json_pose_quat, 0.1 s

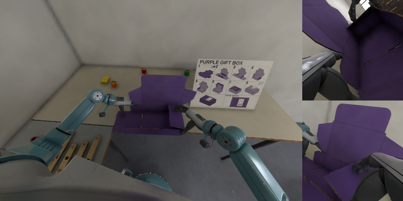R 434 -35 869, 3 57 -82, 82 45 35, 96, tips 14 -15 121, 23 104 125, 3 108 125. L 462 253 805, 13 -19 -97, -57 79 -23, 96, tips 23 16 121, 25 -141 100, 4 -154 102. Base. Head 17 50. Camera 149 21 1335, 61 19 -77, 30 -96 0
{"right": {"position": [0.434, -0.035, 0.869], "rotation": [0.127, -0.447, -0.842, -0.273], "gripper": 0.096, "thumb": [0.014, -0.015, 0.121], "index": [0.023, 0.104, 0.125], "middle": [0.003, 0.108, 0.125]}, "left": {"position": [0.462, 0.253, 0.805], "rotation": [0.035, -0.305, 0.946, -0.109], "gripper": 0.096, "thumb": [0.023, 0.016, 0.121], "index": [0.025, -0.141, 0.100], "middle": [0.004, -0.154, 0.102]}, "base": [0.000, 0.000, 0.000], "head": [0.300, 0.873]}

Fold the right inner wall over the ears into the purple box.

{"right": {"position": [0.433, -0.030, 0.861], "rotation": [0.112, -0.452, -0.865, -0.188], "thumb": [0.015, -0.011, 0.124], "index": [0.021, 0.106, 0.124], "middle": [0.004, 0.106, 0.126]}, "left": {"position": [0.460, 0.253, 0.794], "rotation": [0.040, -0.297, 0.946, -0.122], "thumb": [0.021, 0.011, 0.123], "index": [0.030, -0.143, 0.097], "middle": [0.004, -0.153, 0.103]}}
